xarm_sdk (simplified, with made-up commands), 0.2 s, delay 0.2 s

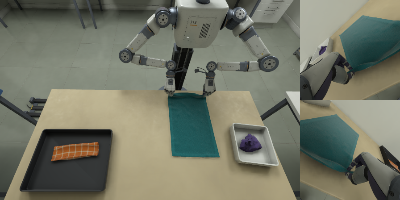R 341 -136 43, 7 0 -100, 100 -1 7, 0, tips 16 38 123, 17 54 124, 7 45 63, -10 43 56, -22 42 51. L 343 119 41, 7 0 -100, -100 1 -7, 0, tips 16 -39 123, 16 -55 124, 7 -45 63, -10 -43 56, -22 -42 51. Base. Camera 1004 -307 992, -54 1 -84, -1 100 2
right.set_servo_cartesian([340.8, -135.8, 42.6, 175.9, -0.1, 89.6])
right.set_gripper_position(0)
right.move_thumb(15.7, 37.6, 123.2)
right.move_index(16.9, 54.4, 123.7)
right.move_middle(6.8, 44.5, 63.1)
right.move_ring(-9.8, 43.3, 55.7)
right.move_little(-22.0, 41.6, 50.9)
left.set_servo_cartesian([343.2, 118.9, 41.3, -176.2, 0.0, -90.4])
left.set_gripper_position(0)
left.move_thumb(15.7, -38.6, 123.1)
left.move_index(16.3, -55.4, 124.0)
left.move_middle(6.8, -45.1, 62.8)
left.move_ring(-10.0, -43.2, 56.0)
left.move_little(-22.0, -42.0, 50.6)
base.move(0.0, 0.0, 0.0)

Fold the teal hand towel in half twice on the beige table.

right.set_servo_cartesian([384.9, -132.4, 73.7, 176.8, 0.1, 89.1])
right.move_thumb(16.8, 50.0, 119.0)
right.move_index(18.7, 42.9, 118.9)
right.move_middle(6.8, 44.6, 63.1)
right.move_ring(-9.9, 42.8, 55.7)
right.move_little(-21.3, 40.8, 51.5)
left.set_servo_cartesian([388.2, 122.7, 72.4, -177.0, 0.0, -90.6])
left.move_thumb(16.4, -51.5, 118.1)
left.move_index(18.6, -43.8, 119.4)
left.move_middle(6.8, -45.2, 62.8)
left.move_ring(-10.2, -43.1, 55.8)
left.move_little(-21.5, -41.7, 50.8)
